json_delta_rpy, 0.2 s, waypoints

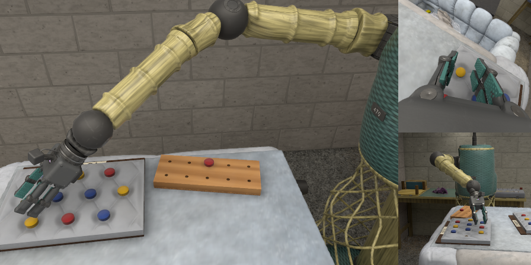R 1096 144 105, 71 25 -65, 33 -94 0, 40. Camera 750 689 681, -7 -80 -60, -100 9 0

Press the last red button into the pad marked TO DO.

{"arm": {"position": {"x": -83.3, "y": -32.1, "z": 31.6}, "rotation": {"roll": 0.5, "pitch": -0.4, "yaw": 0.1}}}
